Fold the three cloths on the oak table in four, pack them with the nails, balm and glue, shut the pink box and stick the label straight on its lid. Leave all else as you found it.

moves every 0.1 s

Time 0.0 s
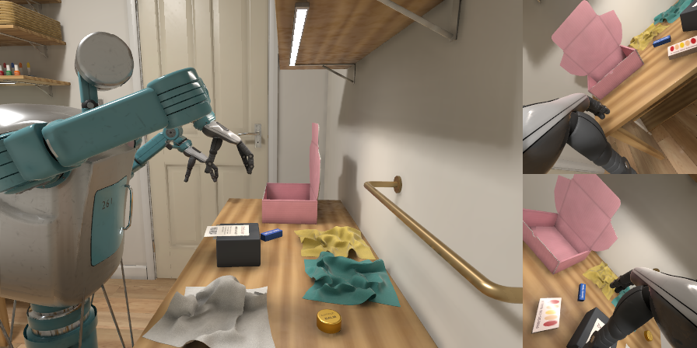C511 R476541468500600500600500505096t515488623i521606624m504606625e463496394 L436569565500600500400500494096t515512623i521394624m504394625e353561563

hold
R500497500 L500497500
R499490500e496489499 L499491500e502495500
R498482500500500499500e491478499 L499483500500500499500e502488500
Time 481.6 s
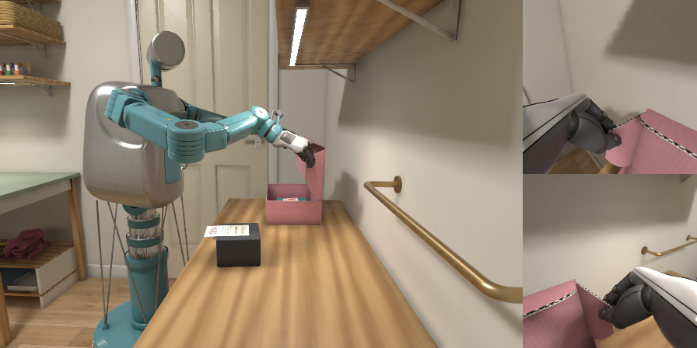C511 R539541501554573541560501420000t516538624i523551626m504550625e452519446 L541541580558573464449498414000t515463625i520449626m504448624e470520640

R497500506500503501500t501516494i497487494m500497498 L499501495i500511496
R497500509500505501500t500515495i495488495 L498500493
R497500510500506500500t499514495m501498499 L498500492501500500500
R497500511500506500500t500512496i498489496 L498500492
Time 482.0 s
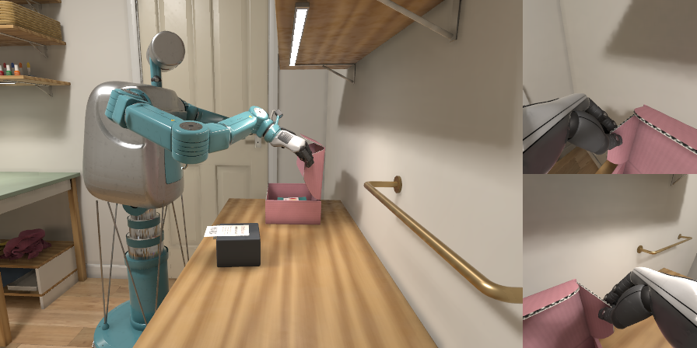C511 R538541503557573537554501416000t516538624i521552626m504550625e454520449 L540541579558573465450498414000t517463625i523449626m504450623e470521638

R497500511500506500500 L498500491500500501500
R498500511499505501500t500511496 L498500491500499501500
R498501511499503501500i500489496m500498499 L498500491
R499501510500503501500t501511496 L499501491
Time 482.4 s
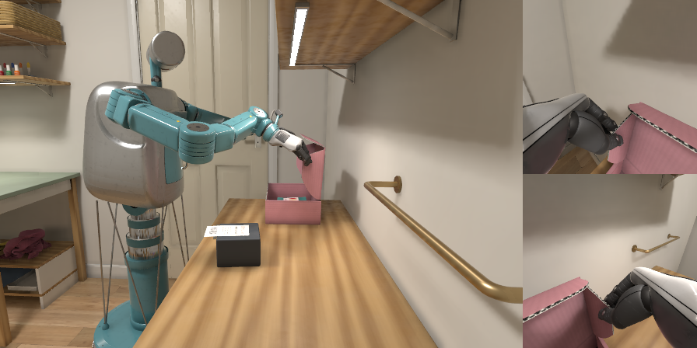C511 R537541507560573532547501412000t515537624i520552626m505550624e457521454 L539541576559573466452499413000t518464625i523449626m504450623e471521635

R500501511500503501500t500511496m499500500 L499500490
R501501512500502500500i499490496 L499500489t498489497m500499501
R501501511500501500500m500499499 L500500489
R500501510500500501500t498512496 L500500490
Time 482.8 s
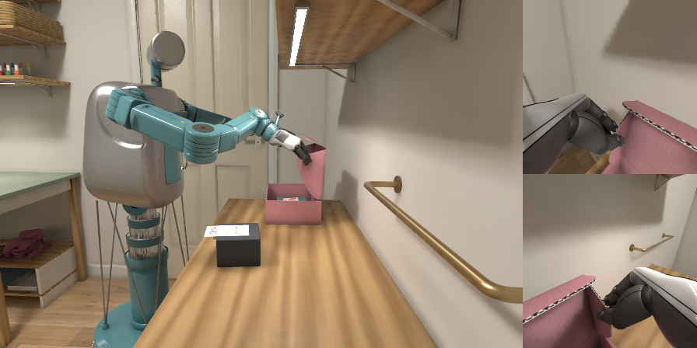C511 R537541509562573529542501409000t517536625i521552626m504549624e460522458 L539541573559573467452499412002t519466625i523448626m504449624e472521632

R500501510e504497506 L500500491
R501501509500499501500 L500500491
R500501508
hold
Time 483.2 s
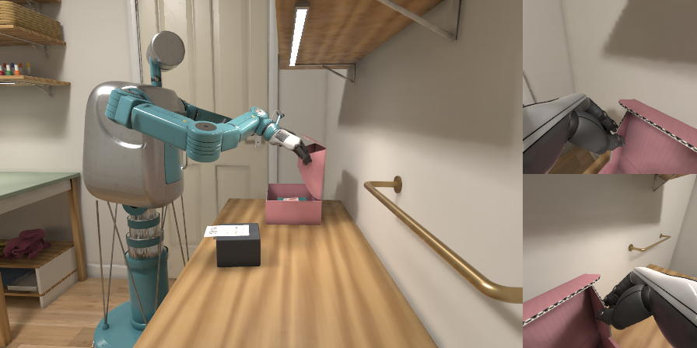C511 R538541511562574527540501408001t518534625i521552626m504548623e461521461 L540541572559574467453499412003t520467626i523447626m504449624e473521630

R500501506t495513496 Lt495487496i497512495
L499500494
hold
hold
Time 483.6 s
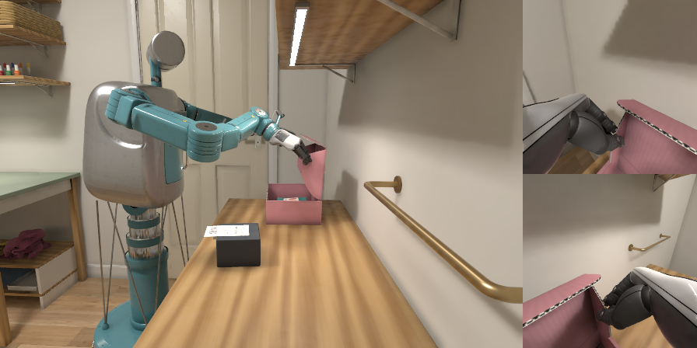C511 R538541511562574527540500408001t518534625i521552626m504548623e461521461 L540540571560573467453499412003t518467626i520447626m504449624e473521630

Rt496510497i499493498 L500501495t497490497i500509497
R500501506t499504499i500498499 L500501494t499497499i500503499
R500501507t500499500i500501500m500501500 L500501494499502501500t500501500i500499500
R501501506t500498500m500502500 L500501494i500499501m500498500
R501501505t499498500i500501500m500503500 Lt499500499i500498500m500497500
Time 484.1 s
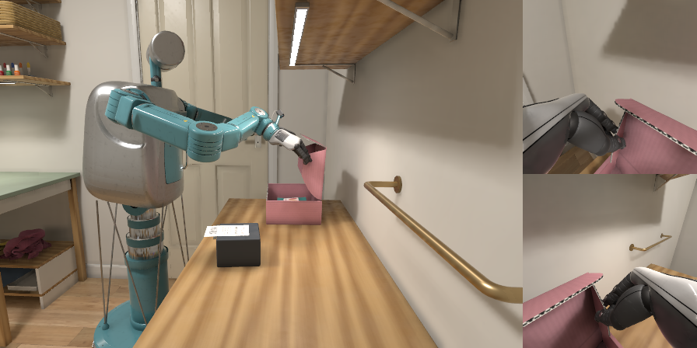C511 R538541512562574528541501409006t519531626i521554627m504549623e461521461 L540540570559573467452499412008t519470626i520445627m504448624e473521629

Rt499499499i500502500m500503500 L500502497t499501499i500498500m500497500
R500502503t498497499i500509501m500507501 Lt499504499i499495499m500494500
R500502503t497499499i500512500m500508502 Lt497502500i500493499m500494501
Rt497500499i501511497 L501501499t497499500i501495498
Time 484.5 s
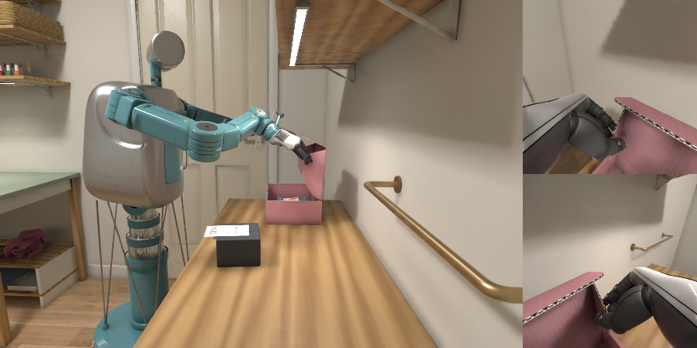C511 R538541513561574529542501409015t517528625i521560628m504556624e461521462 L540541569559573466451498413017t518472625i520438626m504442624e473521629

Rt498502500i501508496m500504501 Lt498495500i501498498
Rt499504500i501505496 Li501501498m500499500
Rt500504500i500501498 Lt499497499i501502499
Rt500503500i500497500 Li501503499
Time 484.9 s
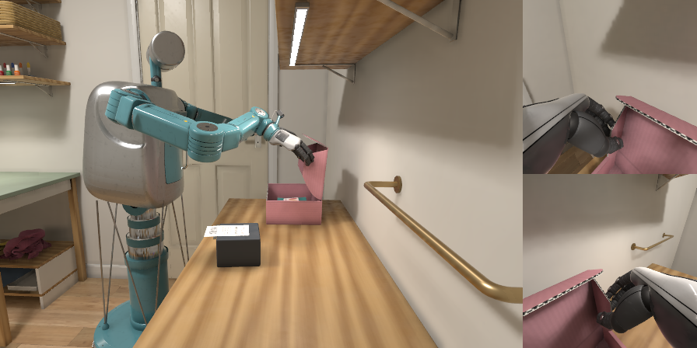C511 R538541513561574529542501409018t515532624i522568623m504561625e461521462 L540541569558574466451498413014t516467625i521435625m504440625e473521629

Ri500493502 Li501504500
Ri500492502 Li500505500
Ri500492501 Li500506500
Ri499493500
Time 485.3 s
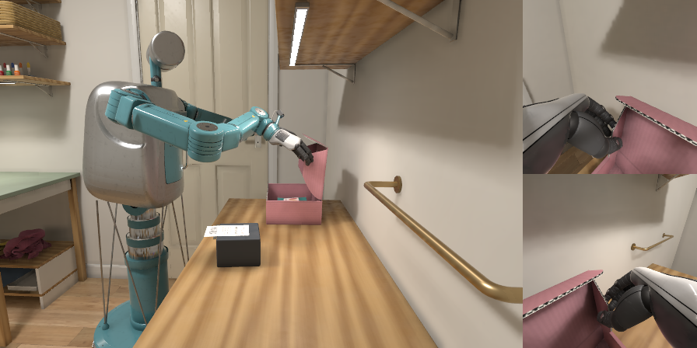C511 R538541513561574529542501409014t515533625i522563626m504560625e461521462 L540541569558574466451498413013t515467624i522438625m504440625e473521629

Li500505499
hold
Li499504499
Ri500497499 L499500499i499504499
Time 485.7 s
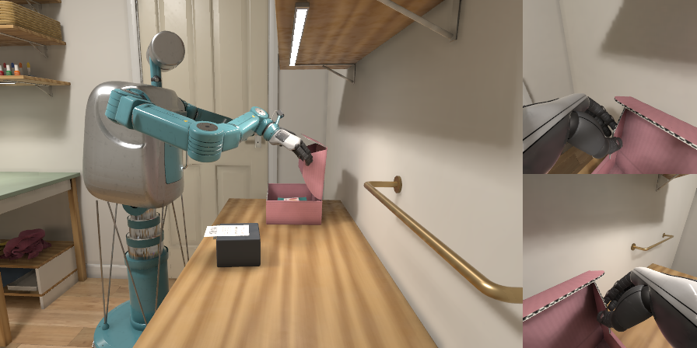C511 R538541513561574529542501409012t515533625i521560626m504560625e461521462 L540541569558574466451498413012t515467624i521439625m504440625e473521629

R498501500500500498500 L498501499500500498500
R496502501500500497500 L496502500500500497500i500504499e499500504
R494503501500500496500i500498499 L494503500500500496500
R493504501500500495500 L492503500500500495500
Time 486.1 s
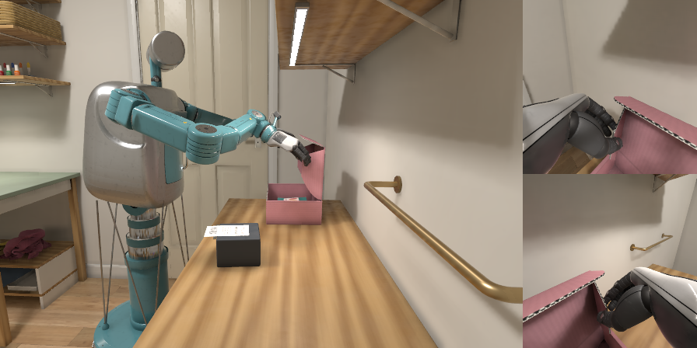C511 R536541513564571529542499409012t515533625i521560626m504560625e461522461 L538541569561571466451500413012t515467624i521440625m504440625e473522630

R491505500500500494500 L491504500500500494500t500499500
R491505500499500494500i500498499 L491505501500500494500
R492505501499499495500 L492505500499500495500
R494504501500499496500 L494504500499501496500
